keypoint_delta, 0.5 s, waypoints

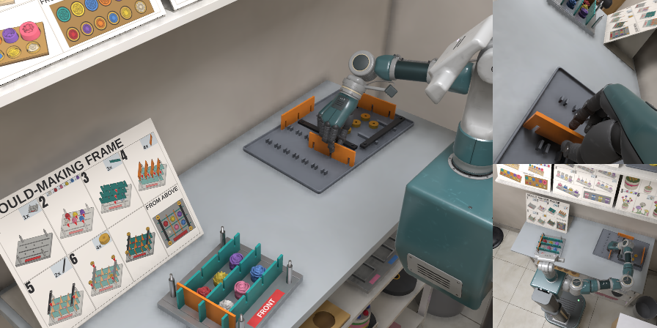R 234 986 1359, -4 100 -5, -70 -6 -71, 7, tips 15 31 125, 15 62 126, 6 44 74, -10 40 66, -22 39 60. Base. Camera 1034, 0 61 79, 100 1 0

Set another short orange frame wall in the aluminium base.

R500500500495499496505500506t500510500i501488499r500500500l500500500 B500500500
